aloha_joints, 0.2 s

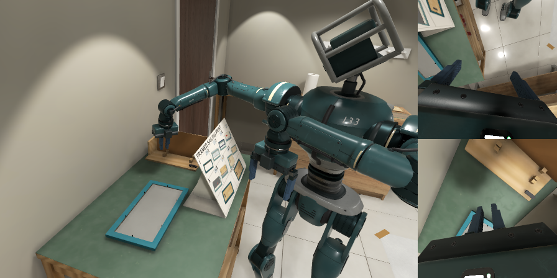R joints 76 96 -91 89 -97 74 97, 319 -630 161, -1 -15 -99, -98 20 -2, 19. L joints 101 11 -86 105 -78 93 -86, 351 -31 310, 0 0 -100, 0 100 0, 110. Torso joints 486. Base. Camera 891 263 744, -62 -64 -45, -74 67 6
[1.756, 0.195, -1.508, 1.826, -1.369, 1.619, -1.500, 1.00, 1.325, 1.681, -1.589, 1.550, -1.695, 1.298, 1.685, 0.17, 0.486, 0.000, 0.000, 0.000]

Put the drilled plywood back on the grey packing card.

[1.758, 0.195, -1.507, 1.825, -1.368, 1.621, -1.500, 1.00, 1.407, 1.797, -1.622, 1.559, -1.697, 1.302, 1.400, 0.17, 0.485, 0.000, 0.000, 0.000]
